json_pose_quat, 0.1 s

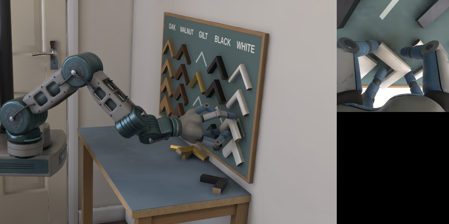R 718 -183 202, 96 30 0, 21 -68 71, 84, tips 0 -50 157, 34 0 154, 0 53 157, -33 0 154. Base. Camera 406 -1627 641, 9 96 -27, 100 -7 5
{"arm": {"position": [0.718, -0.183, 0.202], "rotation": [0.170, 0.605, 0.365, 0.687], "gripper": 0.084, "thumb": [0.000, -0.050, 0.157], "index": [0.034, 0.000, 0.154], "middle": [0.000, 0.053, 0.157], "ring": [-0.033, 0.000, 0.154]}, "base": [0.000, 0.000, 0.000]}

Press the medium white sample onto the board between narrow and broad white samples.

{"arm": {"position": [0.731, -0.178, 0.201], "gripper": 0.069, "thumb": [0.000, -0.037, 0.155], "middle": [0.000, 0.033, 0.153]}}
